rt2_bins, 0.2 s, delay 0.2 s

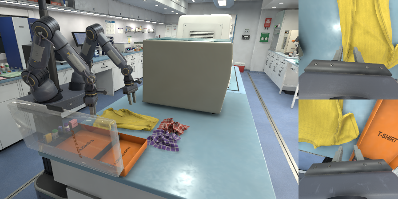R 383 -117 103, 0 1 -100, 42 -91 0, 35. L 516 148 111, 17 1 -99, -21 -98 -5, 34. Base. Camera 1077 -946 579, -35 87 -34, 93 38 2

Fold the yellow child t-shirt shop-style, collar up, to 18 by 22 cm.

0 128 128 128 128 128 128 174 128 128 128 128 128 128 177 128 128 128
